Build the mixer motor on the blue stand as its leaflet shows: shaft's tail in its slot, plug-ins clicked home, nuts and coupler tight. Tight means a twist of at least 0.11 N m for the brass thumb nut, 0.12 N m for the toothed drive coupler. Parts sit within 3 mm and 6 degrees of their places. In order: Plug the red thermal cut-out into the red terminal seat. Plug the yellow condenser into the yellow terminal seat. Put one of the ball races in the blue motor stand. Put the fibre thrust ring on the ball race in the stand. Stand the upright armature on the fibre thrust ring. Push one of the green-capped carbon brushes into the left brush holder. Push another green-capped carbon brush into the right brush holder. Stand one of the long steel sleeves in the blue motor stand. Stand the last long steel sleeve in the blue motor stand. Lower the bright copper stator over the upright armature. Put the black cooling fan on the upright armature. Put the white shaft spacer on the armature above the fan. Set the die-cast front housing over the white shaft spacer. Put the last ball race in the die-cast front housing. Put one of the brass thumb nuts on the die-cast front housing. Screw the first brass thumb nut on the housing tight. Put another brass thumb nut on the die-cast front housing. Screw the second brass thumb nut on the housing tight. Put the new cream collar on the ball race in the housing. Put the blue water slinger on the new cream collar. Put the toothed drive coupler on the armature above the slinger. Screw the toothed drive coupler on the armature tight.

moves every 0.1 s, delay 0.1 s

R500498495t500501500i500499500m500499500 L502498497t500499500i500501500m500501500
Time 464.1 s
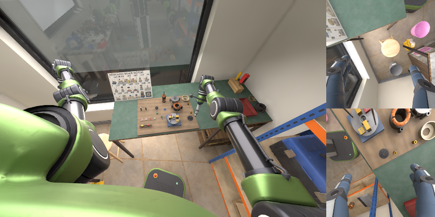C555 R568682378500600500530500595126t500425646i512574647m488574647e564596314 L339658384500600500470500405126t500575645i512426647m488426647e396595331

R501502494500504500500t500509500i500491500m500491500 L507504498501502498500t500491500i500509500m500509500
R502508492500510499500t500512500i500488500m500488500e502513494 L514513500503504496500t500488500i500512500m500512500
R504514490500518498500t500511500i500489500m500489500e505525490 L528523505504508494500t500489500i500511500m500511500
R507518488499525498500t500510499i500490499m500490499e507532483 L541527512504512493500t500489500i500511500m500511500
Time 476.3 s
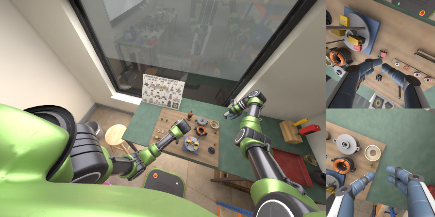C555 R628687358502600501599498514025t500479646i512520647m488520647e595621288 L530709330530594516405530502006t500510643i512496644m488478646e460656270

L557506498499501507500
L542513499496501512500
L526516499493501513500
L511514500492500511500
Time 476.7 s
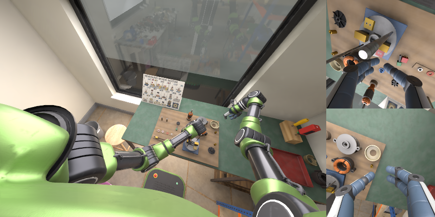C555 R628687358502600501599498514025t500479646i512520647m488520647e595621289 L550711330524596515403524502015t500515645i512489647m488478646e478650278

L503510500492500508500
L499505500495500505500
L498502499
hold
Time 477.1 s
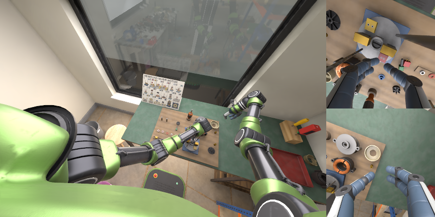C555 R627687358502600501599498514025t500479646i512520647m488520647e595621288 L552715330512599506401512501015t500516645i512489647m488478646e488645283

hold
hold
L498490500503503494500t500506500i500491500m500502500
L493483502506507489500
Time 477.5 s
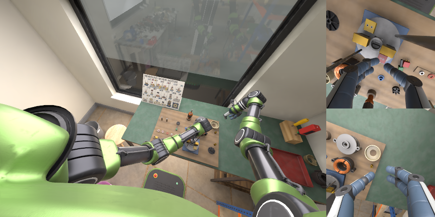C555 R628687358502600501599498514025t500479646i512520647m488520647e595621288 L552715330512599505401512501015t500516645i512489647m488478646e489644284

L478486509503514493500
L464497517499520501500
L459514522495523507500
L462528521494523509500
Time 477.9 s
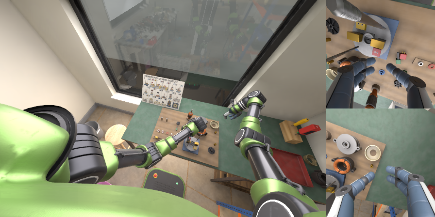C555 R628687358502600501599498514025t500479646i512520647m488520647e595621289 L546712334519598505403518519024t500521645i512480647m488480646e480649281

L471532516495519507500
L480527510497514504500
L488516505
L493507501
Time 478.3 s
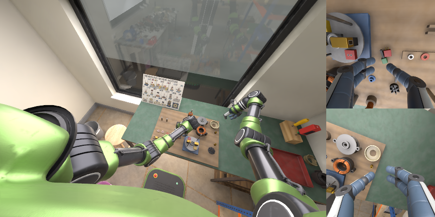C555 R628687358502600501599498514025t500479646i512520647m488520647e595621288 L536722339511599495408512538024t500521645i512480647m488480646e478649283

hold
L498500499
hold
hold
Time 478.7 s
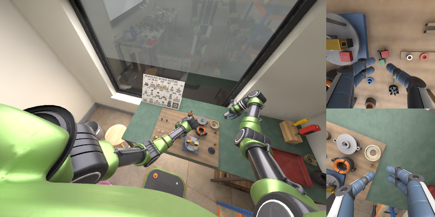C555 R628687358502600501599498513025t500479646i512520647m488520647e595621288 L535723339511599495409512539024t500521645i512480647m488480646e477650283

L501507500500501499500
L501514500500502499500
L500518499
L499517499
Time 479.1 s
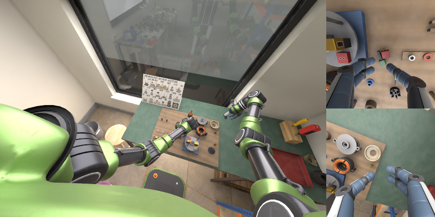C555 R628687358502600501599498514025t500479646i512520647m488520647e595621288 L536726339511599495410512541024t500521645i512480647m488480646e478649283

L499514499
L499511499
L499507499
L499505500
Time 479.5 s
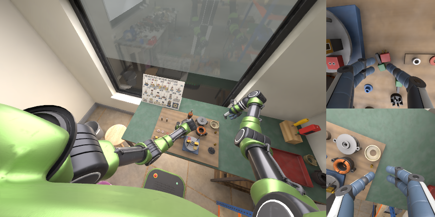C555 R628687358502600501599498514025t500479646i512520647m488520647e595621288 L536731339512599495410513541024t500521645i512480647m488480646e479649284

L499503500
L499502500
hold
hold
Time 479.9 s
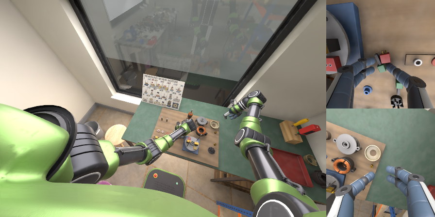C555 R628687358502600501599498514025t500479646i512520647m488520647e595621288 L536732339512599495410512541024t500521645i512480647m488480646e479648285

hold
Lt500496500m500506501
Lt500490501
L499501499500500500500m500507501
Lm500508500
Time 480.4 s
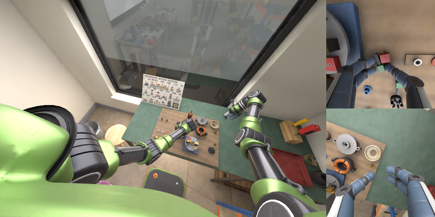C555 R628687358502600501599498514025t500479646i512520647m488520647e595621288 L536732340511599495410512541017t500516646i512480647m488484647e480648285

Lm500508499
Lm500510498
Lm500511498
Lt500496499m500510498
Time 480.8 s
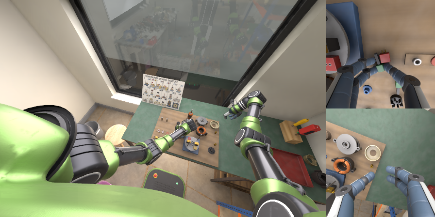C555 R628687358502600501599498514025t500479646i512520647m488520647e595621289 L536732340511599496410512541014t500515647i512480647m488488648e480648285

hold
Lm500508497
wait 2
L499498498
L500493499
L503486506
L508479514
L514479522500499500500
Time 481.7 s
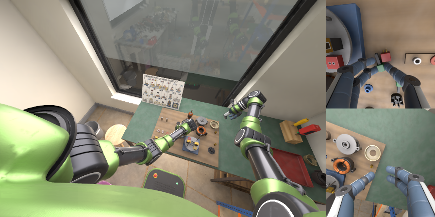C555 R628687358502600501599498514025t500479646i512520647m488520647e595621288 L536730340511599495410512541014t500516647i512480647m488489649e479648285

L517483526
L516493523
L510504516
L504511508
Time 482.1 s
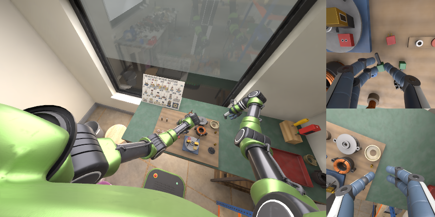C555 R628687358502600501599498514025t500479646i512520647m488520647e595621288 L542725348511599495409512540014t500516647i512480647m488489649e486643291

L500512502
L499510500
L498510499
L499508499
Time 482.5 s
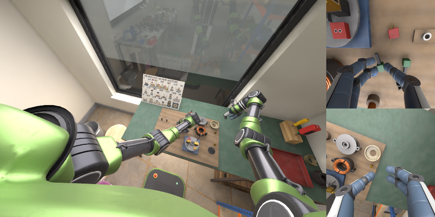C555 R628687357502600501599498514025t500479646i512520647m488520647e595621288 L543729350511599495409512540014t500516647i512480647m488489649e490640294

L499506499
L499504499
L499503499
hold
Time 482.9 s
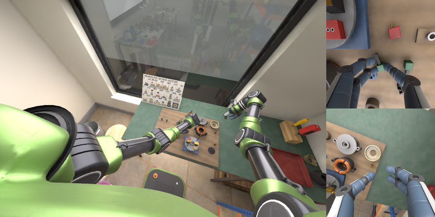C555 R628687358502600501599498514025t500479646i512520647m488520647e595621288 L543732350511599495409512540014t500516647i512480647m488489649e491639296

hold
hold
hold
Lt500510499i500497500m500492500
